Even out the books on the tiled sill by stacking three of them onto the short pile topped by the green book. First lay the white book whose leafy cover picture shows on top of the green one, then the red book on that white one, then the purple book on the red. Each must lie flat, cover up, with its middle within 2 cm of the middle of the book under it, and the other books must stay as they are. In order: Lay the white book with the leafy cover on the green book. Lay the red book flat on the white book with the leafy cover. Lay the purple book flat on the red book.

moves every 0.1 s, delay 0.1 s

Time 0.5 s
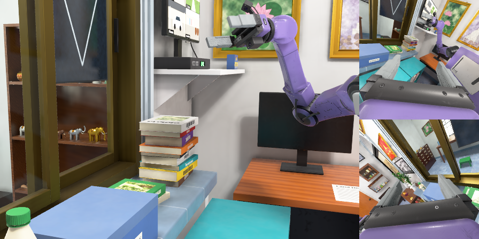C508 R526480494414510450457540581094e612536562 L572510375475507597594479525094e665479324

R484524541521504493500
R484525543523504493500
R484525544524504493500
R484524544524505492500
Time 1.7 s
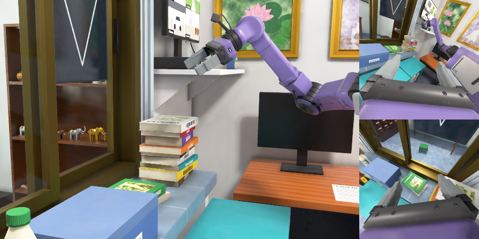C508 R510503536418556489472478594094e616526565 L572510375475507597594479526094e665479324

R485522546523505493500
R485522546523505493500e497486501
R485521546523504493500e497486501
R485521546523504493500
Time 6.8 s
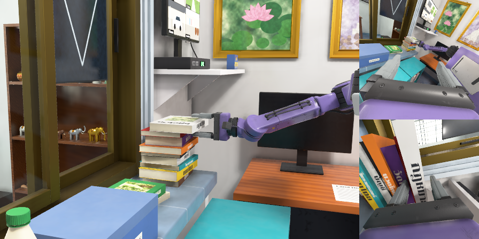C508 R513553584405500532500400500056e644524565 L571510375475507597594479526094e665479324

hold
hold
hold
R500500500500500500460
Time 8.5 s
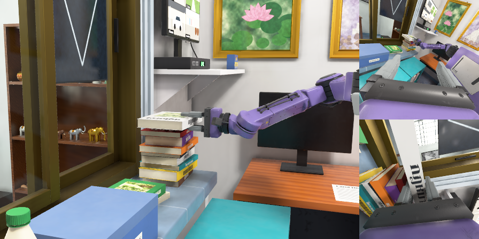C508 R504546562406500534500400500033e633518568 L571510375475507597594479526094e665479324

R477497434500500502500
R478498434
R477500435500500502500
R477503436
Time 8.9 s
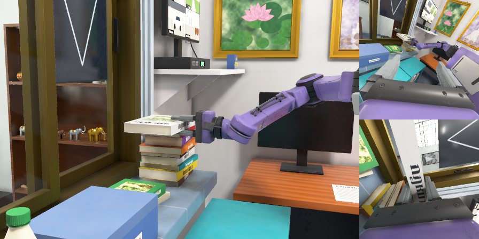C508 R496546541406499535501400500033e615518566 L571510375475507597594479526094e665479324

R478511438501500501500
R480521441501500501500
R483534449
R487547460
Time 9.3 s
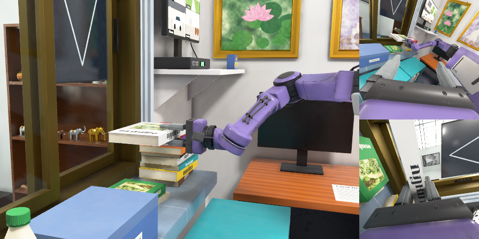C508 R488551521407499536501400500033e594517559 L571510375475507597594479526094e665479324

R492556473500500501500
R496562485
R499559493e471516468
R501551497e479517474
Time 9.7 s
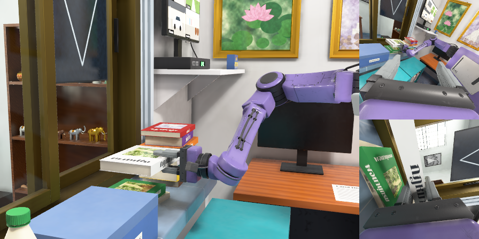C508 R485570512407499537501400500033e577518546 L571510375475507597594479526094e665479324

R502536499e488516483
R502519500e492510488
Re497505495
hold
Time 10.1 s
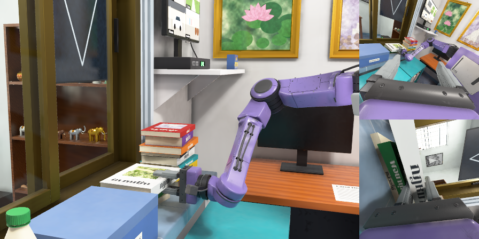C508 R485583511407500537500400500033e572523539 L571510375475507597594479526094e665479324

hold
R501497500501500502500
hold
hold
R501503500
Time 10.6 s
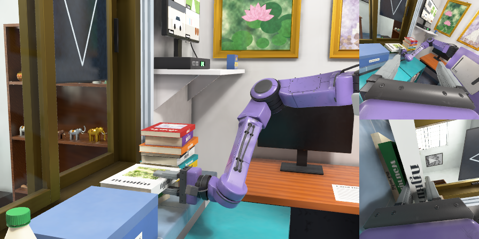C508 R485583511407499537501400500033e571523539 L571510375475507597594479526094e665479324

R501509499
R501514499500501501500
R500515499500501500516
R500510500
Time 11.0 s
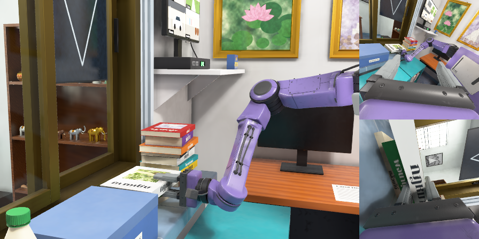C508 R485585511407499537501400500033e570524537 L571510375475507597594479526094e665479324

R501506500
R501502500500500500500
R503501499
R513501495
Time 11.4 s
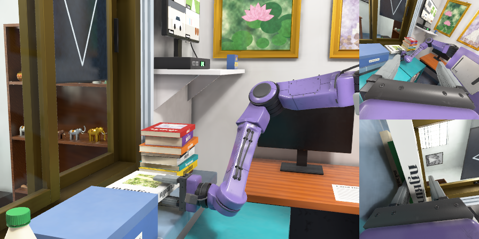C508 R485588511407499537501400500049e569525535 L572510375475507597594479526094e665479324

R526500490
R534499486500500499500
R533496486499500498500
R522491491498500494500
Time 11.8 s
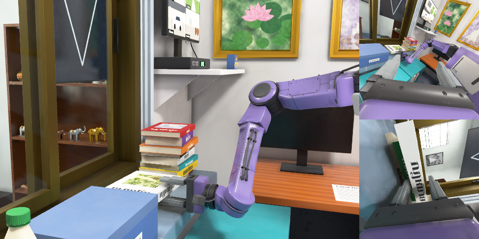C508 R492588509407500537500400500049e570525536 L572510375475507597594479525094e665479324

R510486496496501490500
R500482500495501486500
R495481501494501485500
R488485503494500486500
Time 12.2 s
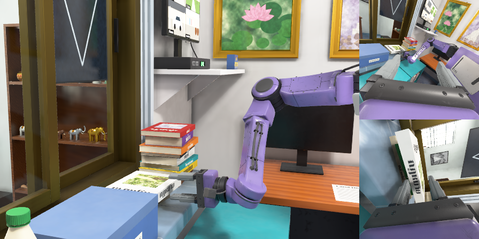C508 R497584506408510538491400503049e573522541 L572510375475507597594479525094e665479324

R482490506494499488500
R475496509495499489500
R472499511495500490500
R471500512496500490500
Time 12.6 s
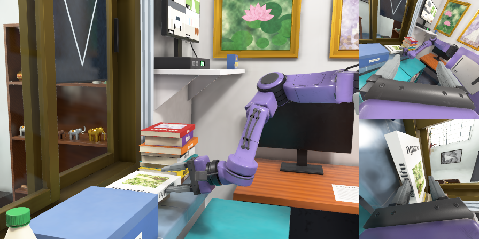C508 R492581508411526536476403510049e577518546 L572510375475507597594479525094e665479324

R474500511496500491500
R482500508
hold
hold
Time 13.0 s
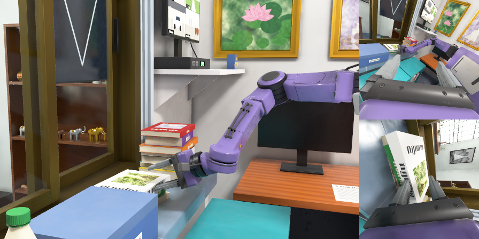C508 R483581511414537535466407514049e578517547 L572510375475507597594479526094e665479324

hold
R502486500499502499540
R505472500499505498540
R508456502498508496531
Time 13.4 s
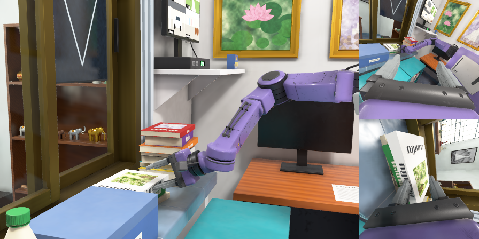C508 R483580512414538535465407514063e578517547 L572510375475507597594479526094e665479324

R511448508498510496500
R512449521497510496500
R513454536497509497500
R512461549498508497500
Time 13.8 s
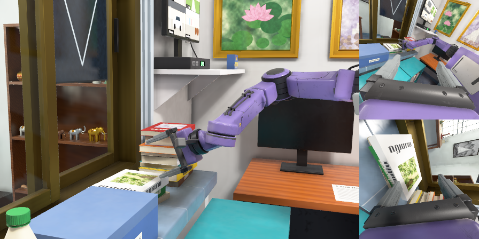C508 R486565514420542542463409520094e582514551 L572510375475507597594479525094e665479324

R512464556498507497500
R512465558498506497500
R512465558498506497500
R512466559499506497500e534506516
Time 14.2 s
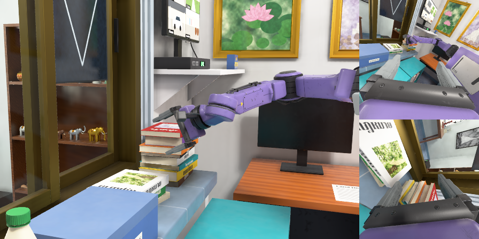C508 R490552531425546547462411526094e594516559 L572510375475507597594479525094e665479324

R512466559499507497500
R511469561499507497500
R509471563498508498500
R505478565498508497500
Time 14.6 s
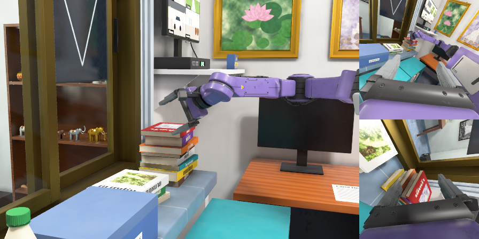C508 R494541550430550551460413530094e605518564 L572510375475507597594479525094e665479324

R500484566498508497500
R495493567498508497500
R491500567498508497500
R488506565498508497500
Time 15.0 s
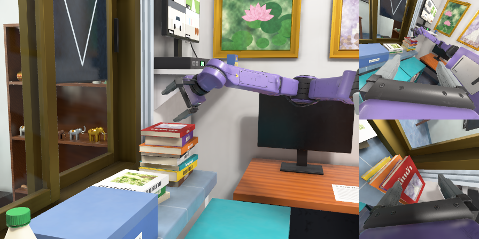C508 R494535572436553556460415536094e608520565 L572510375475507597594479526094e665479324

R487510559498507497500
R488515545499505498500
R491519531499504499500
R493522516
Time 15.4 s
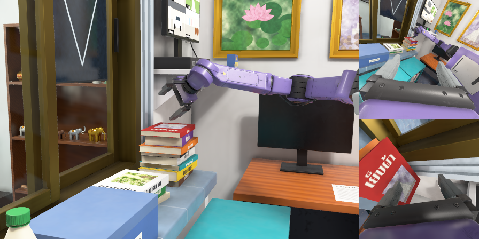C508 R490538592443557559460418541094e605519563 L572510375475507597594479526094e665479324

R495521508
R497515502
hold
hold
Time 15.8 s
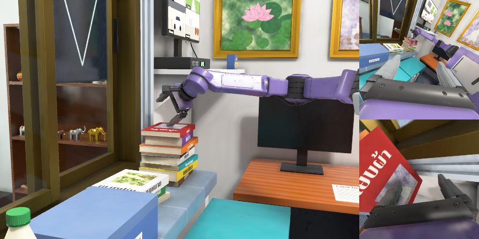C508 R488545596445558560461418543093e603518563 L572510375475507597594479526094e665479324

R499504500
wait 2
R506504498
R514505496
R522505493
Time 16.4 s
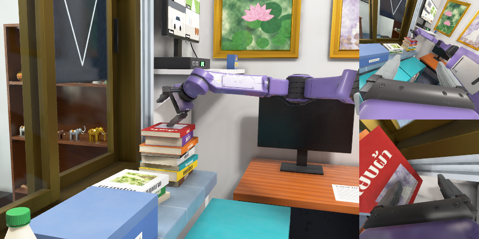C508 R489545596444557560461418542092e603518563 L572510375475507597594479526094e665479324

R526504493
R526504493
R526502493
R524494494500500500500
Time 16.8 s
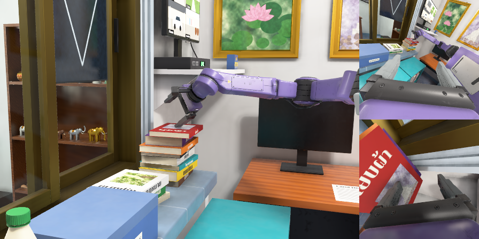C508 R497545593444557560462418542092e610521565 L572510375475507597594479525094e665479324

R523487494502499502500
R523485492505497506500
R527487489508495510500
R531492486511494514500
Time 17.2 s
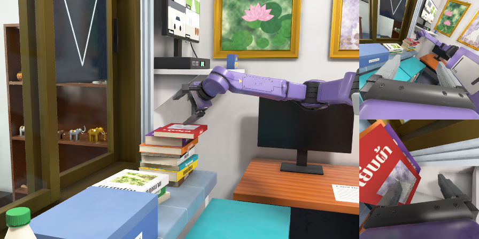C508 R505541591441553561464415539094e618523566 L572510375476507597594479525094e665479324

R534494485513493516500
R536495484514492517500
R536495484514491518460
R534499484514490517460e556524482
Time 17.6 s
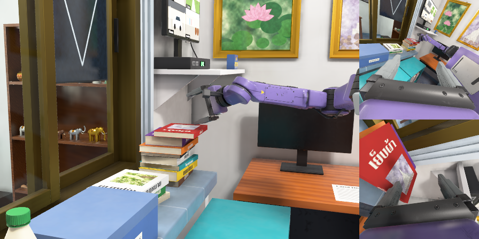C508 R516539586428533562477405523094e635529566 L572510375475507597594479525094e665479324

R530505485512489516460e552517481
R521518488510486513485e543499486
R512531492508482511500e532480494
R506542495506479508500e519472500
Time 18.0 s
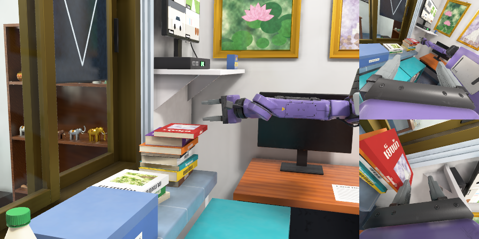C508 R525541581417511555493401508046e653535560 L572510375475507597594479525094e665479324

R503547497505478506500e510481501
R499542498504481504500e501495501
R493532500503485503500e493504502
R481519504e479498509
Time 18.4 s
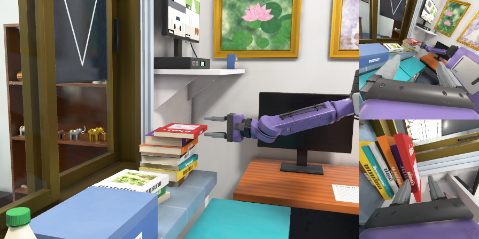C508 R526555581406501535499400501046e658529560 L572510375475507597594479526094e665479324

R471509508e465488515
R466503510e461487515
R467501510e463490512
R477500507500500500500e477498506
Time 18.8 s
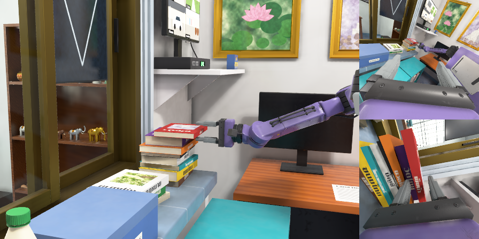C508 R517558583404500530500400500046e649527564 L572510375475507597594479526094e665479324

Re488499503
hold
hold
hold
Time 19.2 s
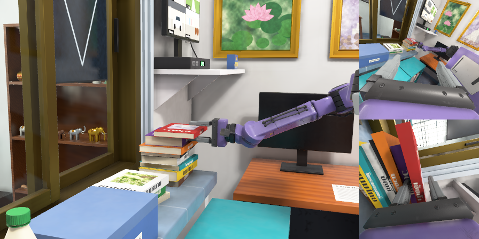C508 R513558584404500529500400500046e643526565 L572510375475507597594479526094e665479324

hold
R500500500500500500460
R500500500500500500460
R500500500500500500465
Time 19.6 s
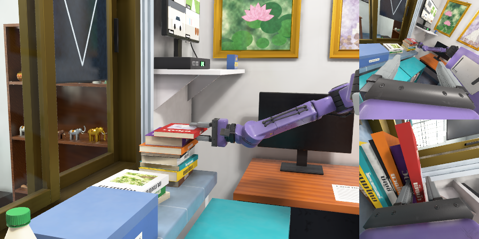C508 R512558584404500530500400500022e643526565 L572510375475507597594479526094e665479324

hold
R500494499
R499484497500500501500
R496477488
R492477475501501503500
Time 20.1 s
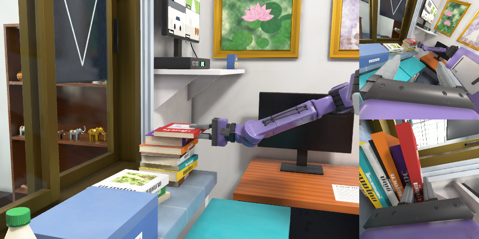C508 R512558584404501530499400500022e643525566 L572510375475507597594479526094e665479324

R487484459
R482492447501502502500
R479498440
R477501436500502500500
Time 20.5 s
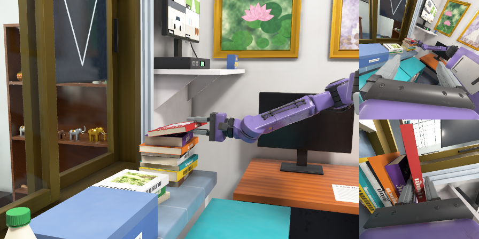C508 R509551574405498531502400500032e639522567 L572510375475507597594479526094e665479324

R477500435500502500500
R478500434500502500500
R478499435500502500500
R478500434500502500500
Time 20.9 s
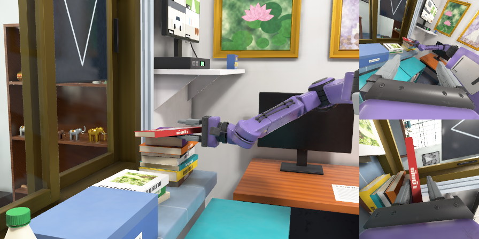C508 R501552553406498533502400500041e624522567 L572510375475507597594479526094e665479324

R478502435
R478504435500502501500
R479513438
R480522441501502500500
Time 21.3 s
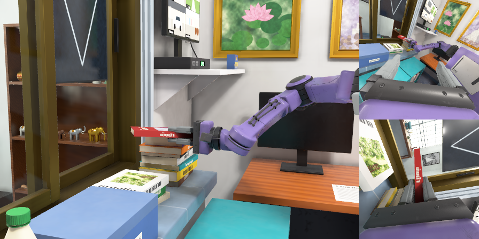C508 R494553532407499536501400500022e603520563 L572510375475507597594479526094e665479324

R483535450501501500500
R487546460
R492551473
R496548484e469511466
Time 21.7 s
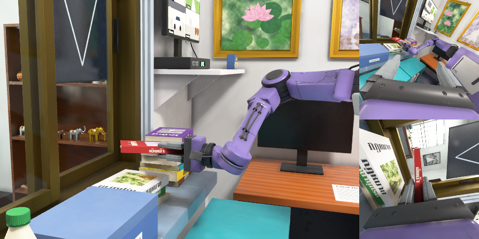C508 R488563514407499538501400500022e580516549 L571510375475507597594479526094e665479324

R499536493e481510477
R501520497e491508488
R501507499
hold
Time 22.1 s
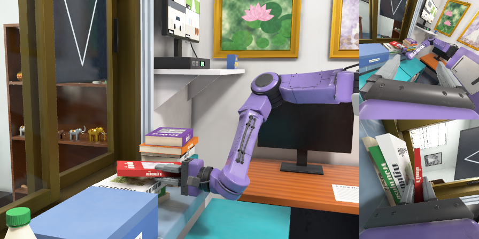C508 R486577510407499537501400500022e571519539 L571510375475507597594479526094e665479324

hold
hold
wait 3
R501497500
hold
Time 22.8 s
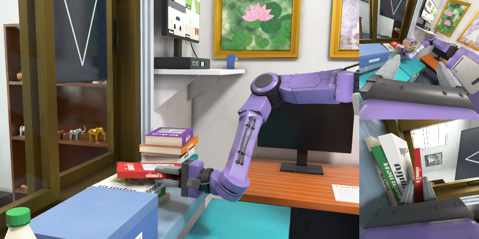C508 R486577510407499537501400500022e571519539 L571510375475507597594479526094e665479324

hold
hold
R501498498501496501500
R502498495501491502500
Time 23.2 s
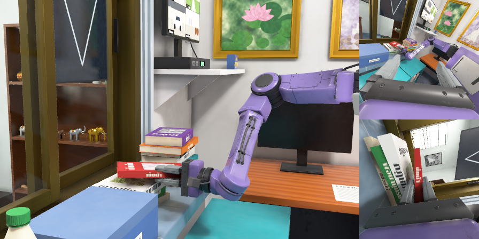C508 R487577510407499537501400500022e571519539 L572510375475507597594479526094e665479324

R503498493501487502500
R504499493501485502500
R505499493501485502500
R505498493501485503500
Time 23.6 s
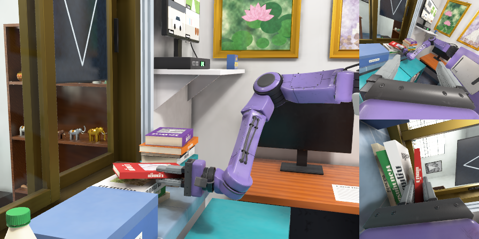C508 R487577508403498523502400500022e574518543 L572510375475507597594479525094e665479324

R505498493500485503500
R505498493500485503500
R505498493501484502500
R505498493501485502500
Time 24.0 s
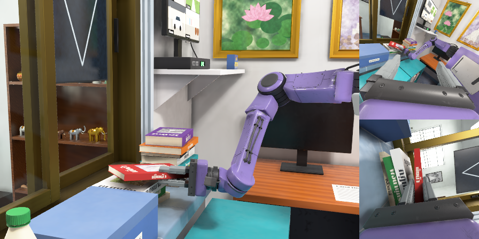C508 R489577506400495506505400501022e579518548 L571510375475507597594479525094e665479324

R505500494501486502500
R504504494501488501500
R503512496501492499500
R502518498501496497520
